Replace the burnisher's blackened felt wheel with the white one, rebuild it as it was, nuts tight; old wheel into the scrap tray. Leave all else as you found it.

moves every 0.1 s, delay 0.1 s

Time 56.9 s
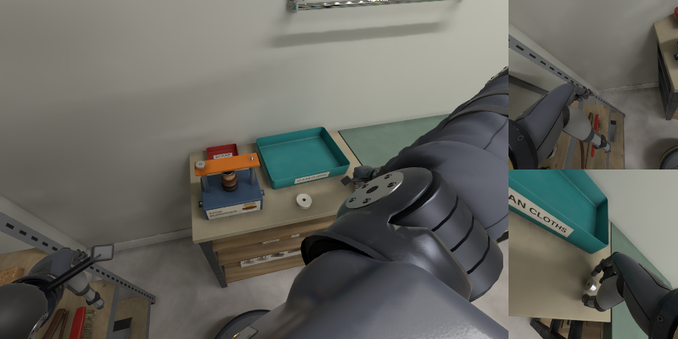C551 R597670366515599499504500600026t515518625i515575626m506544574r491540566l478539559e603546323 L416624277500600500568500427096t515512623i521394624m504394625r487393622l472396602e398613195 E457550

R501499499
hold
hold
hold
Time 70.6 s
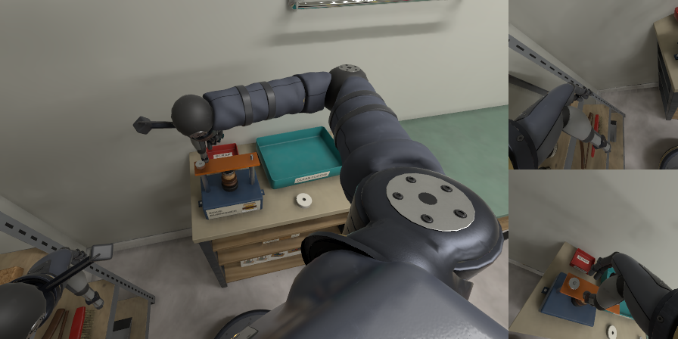C550 R464612353501600500490500599036t515522624i524573626m506573625r490540566l479539559e543565354 L416624277500600500568500427096t515512623i521394624m504394625r487393622l472396602e398613196 E457550

R492519498500500501500
R498517499
R500513500
hold
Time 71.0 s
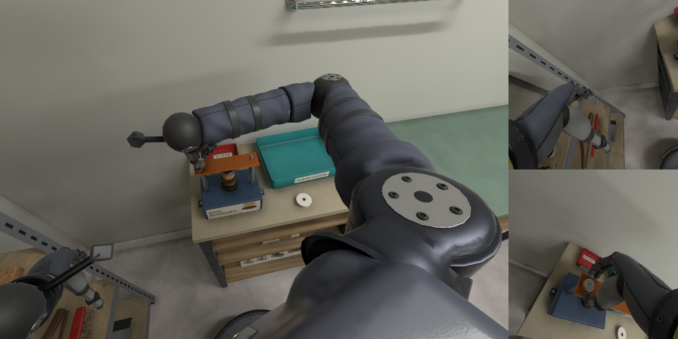C550 R461619352500600500490500600037t515521624i524573626m506573625r490540566l479539560e541568353 L416624277500600500568500427096t515512623i521394624m504394625r487393622l472396602e398613196 E457550

R500501500
hold
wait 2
Rt500506500i500494500m500495500
R501500500
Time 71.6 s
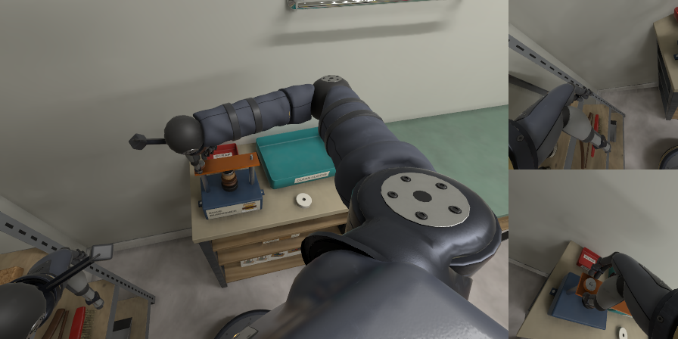C550 R462620352500600500490500599037t515521624i524573626m506573625r490540566l479539560e541569353 L416624277500600500568500427096t515512623i521394624m504394625r487393622l472396602e398613196 E457550

Rt500506500i500494500m500495500
Rt500505500i500494500m500495500
Rt500502500i500494500m500495500
Rt500499500i500494500m500495500
